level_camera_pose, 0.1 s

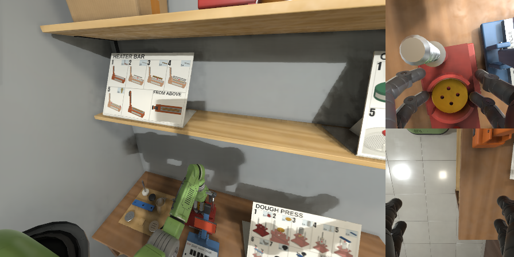R 610 641 -98, 0 100 0, 29 0 96, 126, tips 18 -74 147, 18 74 147, -18 74 147, -18 -74 147. L 64 747 420, 20 97 -11, -48 0 -88, 66, tips 18 41 146, 18 -41 146, -18 -38 147, -18 38 147. Base. Camera 874, 0 49 87, 100 0 0
R652660226500600500529500596126t500500500i500500500m500500500r500500500 L516687355520597489452500412066t500500500i500500500m500500500r500500500 B500500500

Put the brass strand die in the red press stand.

L516685355520597489452500412072t500503500i500497500m500489499r500512499
